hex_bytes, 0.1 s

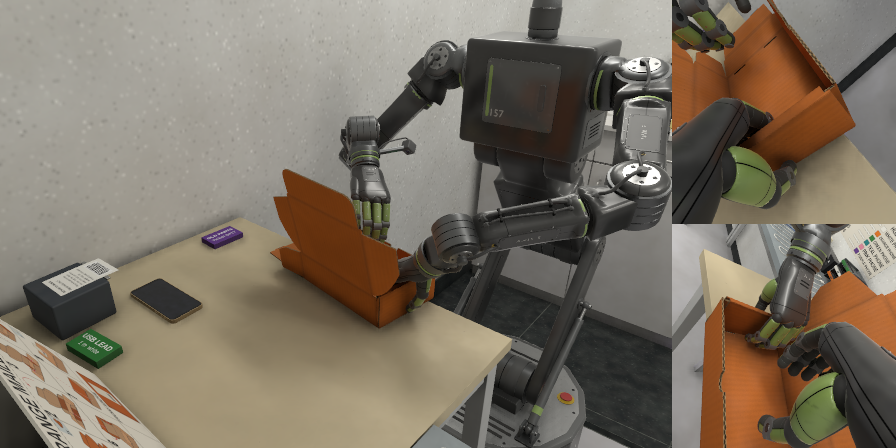R 67 496 950, -9 98 -17, 19 -16 -97, 52, tips 15 14 125, 21 81 126, 4 80 126, -12 81 122, -27 83 109. L 124 586 817, 0 100 -1, 64 0 -77, 7, tips 17 -44 120, 21 -67 124, 4 -65 124, -12 -66 120, -27 -70 109. Base. Camera 1402, -1 44 90, 100 2 0

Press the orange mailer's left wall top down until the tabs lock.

89F82F7E47CA81B94575C800800800800800800800800800800800800800800800800800800800800800FFF7F97F27F58008008007FF80C7FA800800800800800800800800800
